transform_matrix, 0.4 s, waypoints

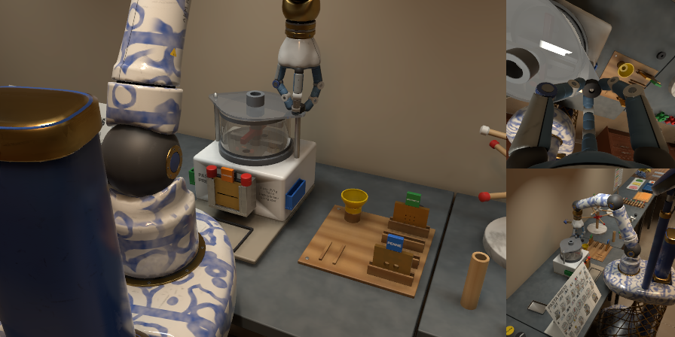R 477 -160 258, 0 1 -100, -36 -93 -1, 21, tips 0 -17 145, 15 13 146, -18 5 146. Base. Camera -509 -299 654, 85 21 -48, 23 -97 -2
matrix: 0.931 -0.364 0.000 0.477 -0.364 -0.931 0.006 -0.160 -0.002 -0.006 -1.000 0.258; gripper: 0.021; thumb: 0.000 -0.017 0.145; index: 0.015 0.013 0.146; middle: -0.018 0.005 0.146
base: 0.000 0.000 0.000

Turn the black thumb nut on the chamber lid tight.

matrix: 0.997 -0.080 -0.005 0.478 -0.080 -0.997 0.004 -0.161 -0.006 -0.003 -1.000 0.260; gripper: 0.022; thumb: -0.002 0.009 0.129; index: -0.011 -0.021 0.118; middle: 0.023 0.006 0.119
base: 0.000 0.000 -0.001
